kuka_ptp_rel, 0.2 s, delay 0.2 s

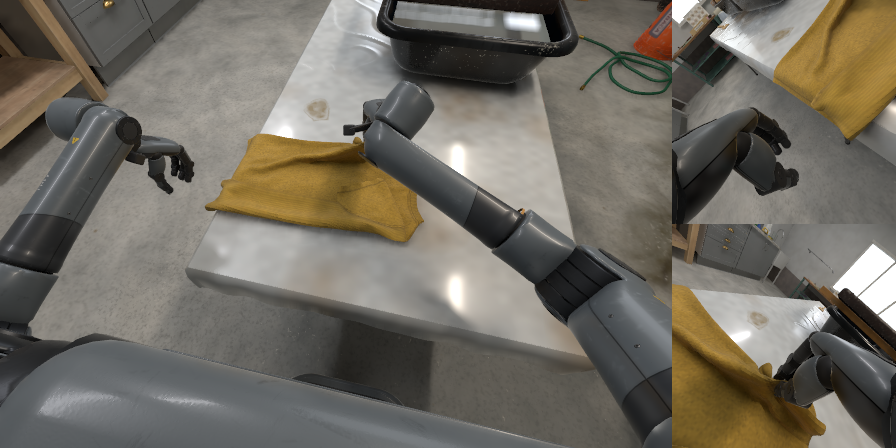R joints 50 20 -54 84 19 -63 49, 671 52 791, 14 6 -99, 94 30 15, 0, tips 15 37 124, 24 52 125, 6 52 126, -13 48 121. L joints -2 50 8 103 56 -77 -8, 497 471 740, -18 3 -98, -96 22 18, 32, tips 17 -23 123, 26 -71 124, 6 -71 125, -15 -70 121. Torso joints 536. Base. Head 12 57. Camera 119 15 1277, 53 11 -84, 21 -98 0

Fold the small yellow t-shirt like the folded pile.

R: PTP_REL {A1 -2.25, A2 0.42, A3 -0.49, A4 3.48, A5 -5.03, A6 -1.87, A7 3.59}
